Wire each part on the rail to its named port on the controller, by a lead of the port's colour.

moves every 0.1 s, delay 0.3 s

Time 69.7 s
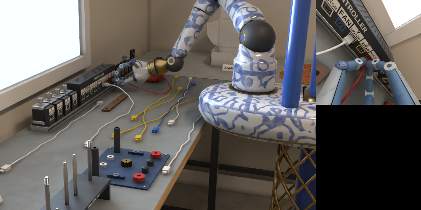C518 R461620701409532525512464592004t500486645i501501639m490510645e559529692

hold
hold
R497500501
R497502502495500502500t500513493m513485491
R497504502491500503500
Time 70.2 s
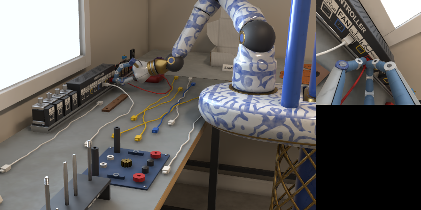C518 R461619701409533524512465593004t500486645i501501639m490510645e560530693

R496501502
R496498501501500500500
R496499500507500498500
R496501499509500498500
R495502499510500498500i497499499m512484491
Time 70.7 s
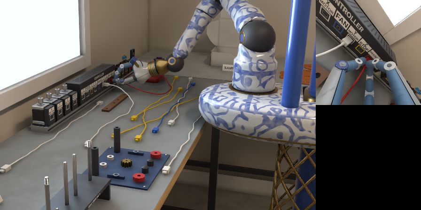C518 R461620702408532522513472595004t500486645i502500639m490510645e562532694

R495502499510500498500
R496500500505500499500
R496497501499500500500
R496498501494500501500
R497500501493500502500
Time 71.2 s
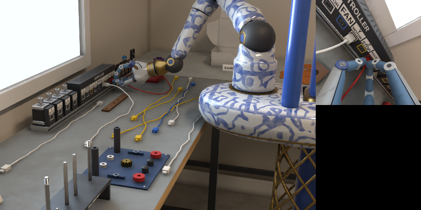C518 R460620701409532527511457590004t500487645i501501639m489510645e557529692

R497501501
R497500501498500501500
hold
hold
R496502500
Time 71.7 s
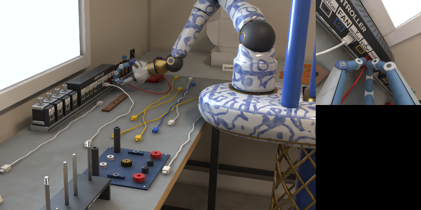C518 R460620702409533525512464593004t500486645i501501640m489510645e559530692

R494503500
R494501501
R493498501i498498498m513483489
R494500501
R494503501
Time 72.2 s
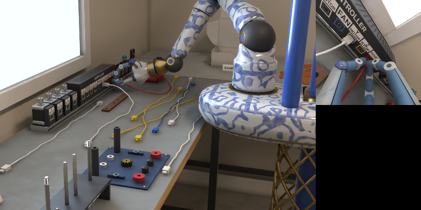C518 R460620702409533525512465593004t500486645i502501640m489510645e559530693

R495501501
R495499501
hold
R495500501500500500500
R497500500499500495500t499513493i498499499m512483490
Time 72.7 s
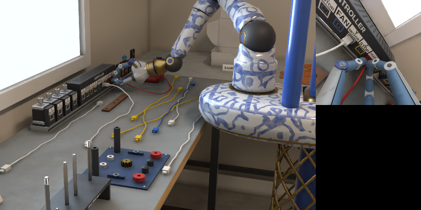C518 R460620702409533525512465593004t500486645i502500639m490510645e559530693

R499499500497500489500
R500499499496500485500
R501499499495500484500
R501499499497500489500t499512494i500501501m509485492
Rt499513493i498499499m511483490
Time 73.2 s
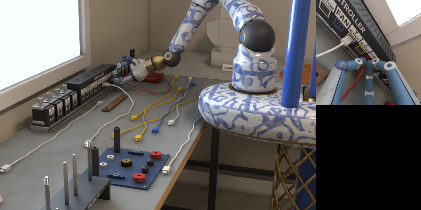C518 R460620702413542523509466594005t500486645i502500640m490510645e558526690

hold
hold
R501500499t500507496i498499499m507492495
R500500500t500500501i500501500m501500500
Rt500499500i501501500m499500500
Rt500498500i502501500m498500500
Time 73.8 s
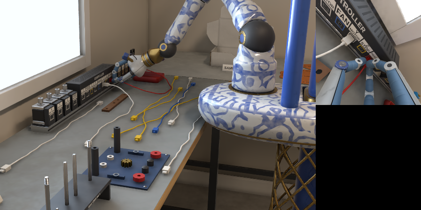C518 R460620702418554522505469595005t500486645i503501640m490510645e556518685

R501500500t500498499i503501500m498500499
R502500500t500497500i503502501m497500500
R503499499t500498500m497501500
R505497498i504502501m498500500
R509494497t500499501i508505504m497499501
R513490498t500498501i509506505m497499501
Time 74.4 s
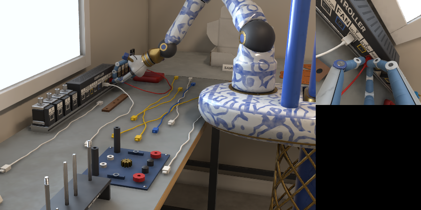C518 R460620702419554522505469595012t500482646i505503640m487512645e556518685

R517487500500503501500i508505504m497499501
R520487503500506501500i506503502
R525490510502510502500i504502501
R528492515503514502500
R530495519503517502500i501501501
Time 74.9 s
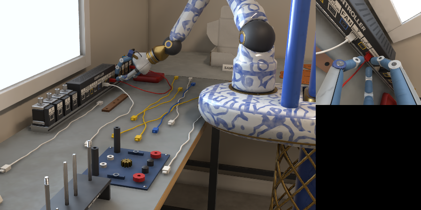C518 R465616701419553523506469595022t500480647i514508645m483511646e560514683

R530496521503518502500
R530497522504519502500
R528497522503520501500
R526499523502520500500
R525499524502520499500
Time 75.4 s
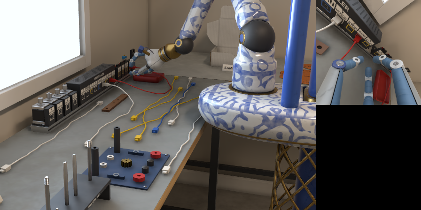C518 R482612710427549547533465588025t500479647i518510647m483511646e562507679

R525500524502520498500
R524500523501520498500
R524501524500520497500
R525502525500520497500
R526504527499519497500
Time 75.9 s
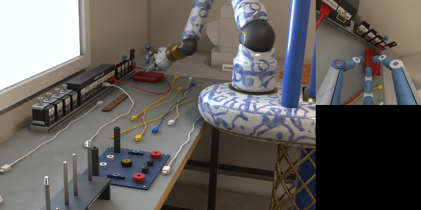C518 R495611721445547569558462572025t500479647i518510647m483511646e559506677

R528508529498519497500
R531513530497519497500
R532516530496519497500
R527518527496518497500e497514511
R519518522496517498500
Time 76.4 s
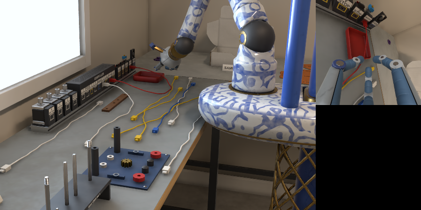C518 R512614737477551583579460547025t500479647i518510647m483511646e556507677

R510515515496513499500
R503510508497508499500
R500505503499504499500
hold
R500500500
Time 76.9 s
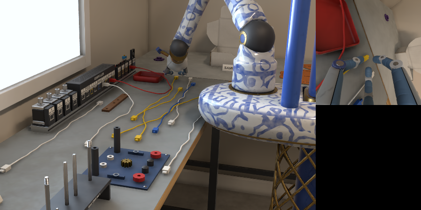C518 R523623748502557582588460526025t500479647i518510647m483511646e554514681

hold
hold
hold
R500501504
R500503509
R501507513
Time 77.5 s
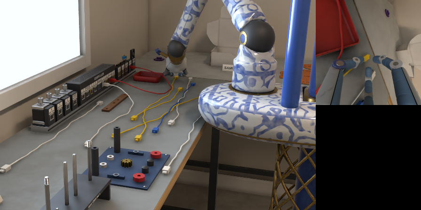C518 R523623748504557582588459524025t500479647i518510647m483511646e553514681

R501509514
R501510510
R500510505
R500508502
R500506501
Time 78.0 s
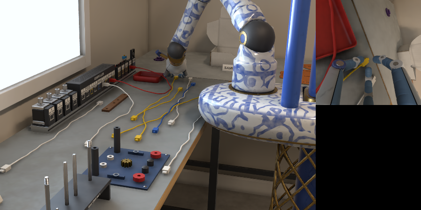C518 R524627754504557582588459524025t500479647i518510647m483511646e553518684

R501504501t500498501
Rt500497501
Rt500496502m498499501
Rt500495502
Rt500499502i497499500m500498501
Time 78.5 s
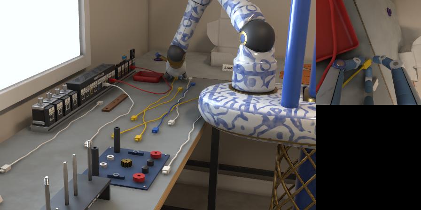C518 R523629754504557582588459524024t500482646i518510647m483511646e552520685

R502504501t500499501i498499500m500498500
R502505501t500503499i494496497m505496497
R501505501t500506497i490494495m509493495
R501505501t500507498i489494495m510493495
Ri493496497
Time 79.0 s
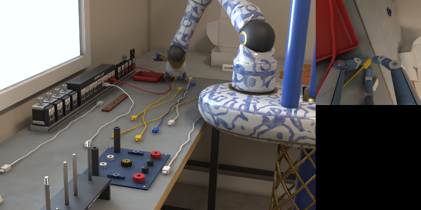C518 R523629754504557582588459525021t500483646i516510647m484511646e552520685

Rt500504499
R502500500t500504499m508491496
R502496500i499499500
R502488500
R500480500t500504498i501500501m505492497
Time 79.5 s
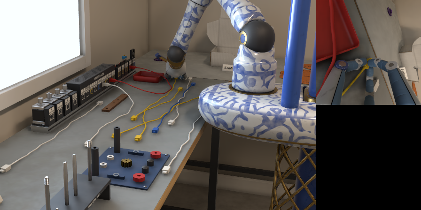C518 R523630755504557582588459525008t500487644i506503642m488512645e552521685

R500477500t500502499i504503502m501494498
R500480500t500501500i506503503m500495499
R500487500m500496499
Rt500502499i502501501m502496499
Rt500504498
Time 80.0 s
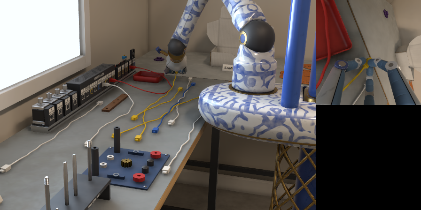C518 R524622755504557582588459524010t500485646i507504643m489511645e554515682

hold
hold
R498497498504498500500t500505499i497499499m506495497
R495495496508494500500t500505498m507495496e502502503
R489492493510489501500
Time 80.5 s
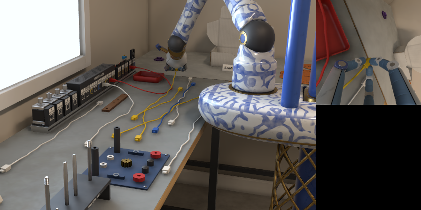C518 R524620755504557582588459524013t500485646i510506644m487510646e554513680

R486490492510486501500t500506497i497498498m507494496
R486491491508486502500t500505498i499499499m505494497
R488494492506488502500t500506498i498498499m506492497
R490495494505489502500t500507497i497498499m507491496
R490494495505490501500t500506497i499499499m505492496
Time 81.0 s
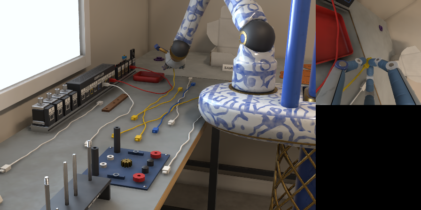C518 R518616752490546588584456532009t500486646i507504643m490512645e555513681

R491495495504490501500t500505498i501501501m503493497
R491495495504490502500
R491495495503490502500
R490495495503490502500
R487493493504486502500
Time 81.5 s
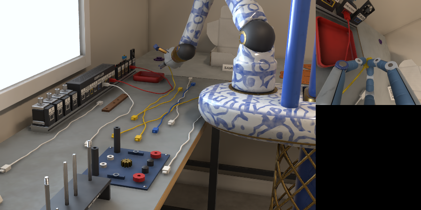C518 R512613749472538588578455544008t500485646i506503642m490511645e557513682

R483493491504482502500
R478494489502481502500i499500499m504492497
R474497488499480501500t500507497i498499499m506491496
R469500487497480499500t500508496i496498498m507490495
R468502486496480497500t500510495i495497497m509489494
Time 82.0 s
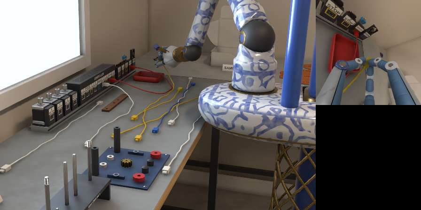C518 R503609744447531579565454561009t500485646i506504643m490511645e561513683

R472503488496484496500t500511495i495497497m510489493
R479503491497487496500t500512494i495497496m512487492
R482503493497489497500t500510495i498499498m509489493
R484503494497490497500t500511494i497498498m511487492
R485504496497490497500t500508496i501501501m507489494
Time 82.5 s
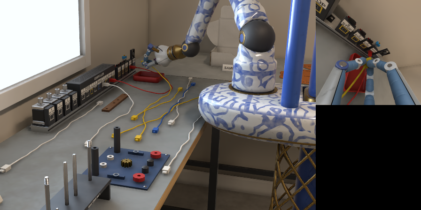C518 R489610738429537560543456579006t500486646i503502641m490511645e563513684

R487506497497490496500
R490507499497490496500m508489494
R489507500497489495500m507489494
R488511501496486493500i499500500
R489514503496485492500t500510495i498499499m509487493
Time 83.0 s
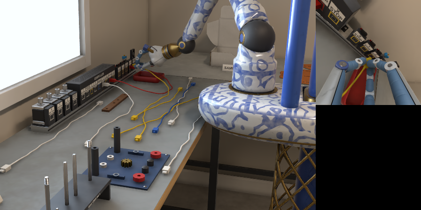C518 R481613736422544544526458587006t500486646i504502641m490511645e564514685

R492512504497487494500t500511495i496498498m511486492
R495507503499491497500t500512494i496498497m511486491e517519513
R498503501t500510495i498499499m509487493
Rt500508496i501501501m506489495
Rm506488495
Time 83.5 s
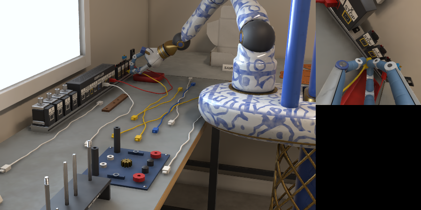C518 R476619736419554523501462592006t500486646i504502641m491511645e570523691

hold
R500499500
Rt500506497i501500500m504490496
Rt500505498i502501501m502491497
hold
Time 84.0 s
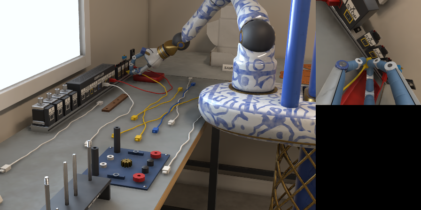C518 R476619736419555522499462592007t500486646i504503642m490511645e573525693

R499500500i502501501
R496500501498501499500m504492497
R492500502496503498500
R491499502
R493499502
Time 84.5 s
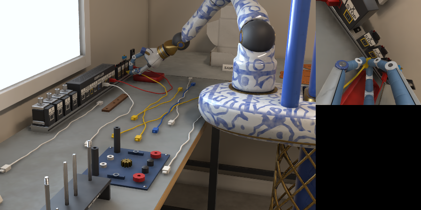C518 R475619737419555522499462593009t500485646i506504643m488510646e573525693

R495499501
R496499500
R498500501
R499501503m505493497
R498501503t500507497i498499499m507493496
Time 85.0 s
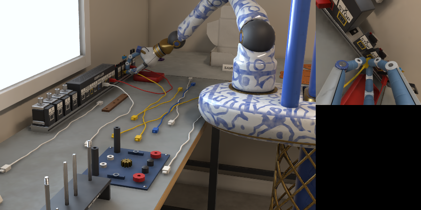C518 R472619737421557522501465594010t500485646i507504643m488510646e570526693

R497500501499500500500t500509496i497498498m509492495
R496500500496500501500t500507497i499499499m507493496
R496502501494500502500t500508496i498499499m508492495e503509504
R497501501498500501500t500509496i497499499m510490494
R498499500504500499500t500508496i499500499m507491495
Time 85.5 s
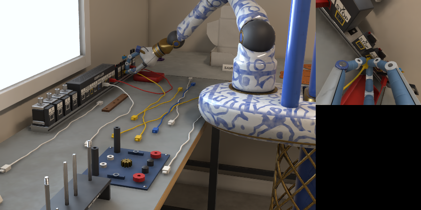C518 R471619738421557521501466594008t500485646i505503642m489510646e570527693

R499499499505500499500t500509496i498499499m508490495
Rt500511494i498498498m510489493
Rt500512494i496498497m511488492
Ri496498497m512488492
Ri496498498m512487492
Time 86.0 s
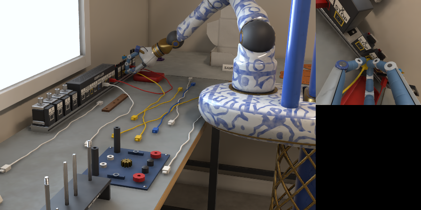C518 R471619738421557522501466594006t500486646i503502641m490511645e572529695

hold
Rt500513493i496498498m513486490
R499501499500500506500t500514493i495497497m514486490
R500502498500500513500m514485489
R501502499500500517500
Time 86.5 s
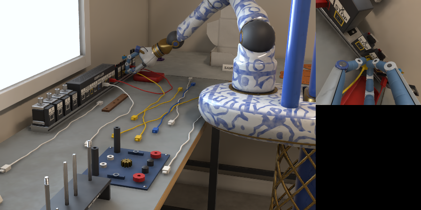C518 R471619738421557522501465594005t500486646i502501640m490511645e572529695

R501502499499500517500
R500503500495500512500
R499504501492500507500t500513493i497499498m512486491
R498500500496500502500t500511494i499500500m510487492e505509503
R496497500502500500500t500513493i498499499m512486491
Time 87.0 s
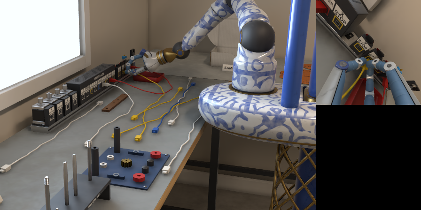C518 R471620738409537521509469595004t500486646i502501640m491511645e578539698

R495499499510499497500t500514493i496498498m514485490
R495503498514499496500t500514492
R495501498
R495498500501500500500
R495500501493500502500
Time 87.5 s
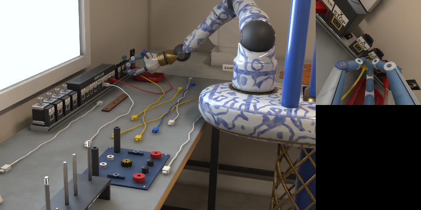C518 R471620738409536522509465593004t500486646i502501640m491511645e579540699

R496504501490500503500
R496502500495500501500
R495498499501500499500
Rm514484489
R496499499501499500500
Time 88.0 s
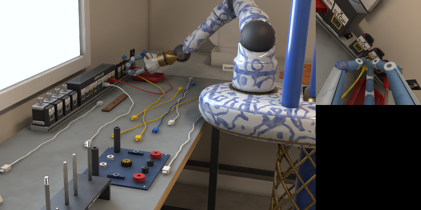C518 R471620738409536521510469594004t500487645i502501640m491511645e580541699

hold
hold
R495502500495500501500
R495503501492500502500
R495500500
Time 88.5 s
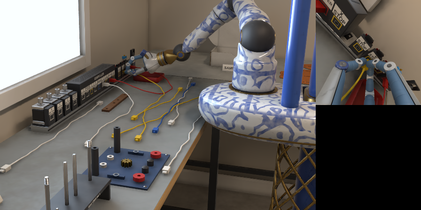C518 R471620738409536522509467594004t500487645i502501640m491511645e580540699

R494498499501499500500i495499497m513483489e501501500
R494499498507500498500e499500500
R495501498510500498500
R494502498511500497500
R494503498510499497500
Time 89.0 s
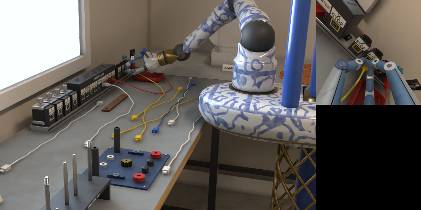C518 R470620738409536520510471595004t500487645i502501640m491511645e580542699

R495500499504499499500
R495497500498500501500
R495498500494500502500
R495499500493499502500
Ri497499499m513482490
